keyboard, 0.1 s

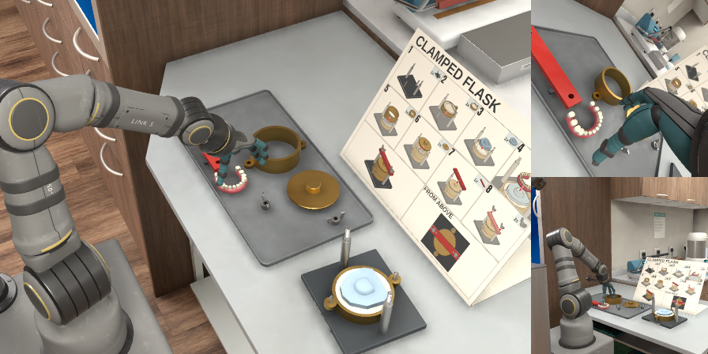R -53 971 967, 0 100 -1, 75 1 66, 81, tips 13 -9 103, 18 88 105, 3 88 106. Base. Camera 1038, 0 72 70, 100 0 0

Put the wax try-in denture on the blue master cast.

> a4 f6 w4 q1
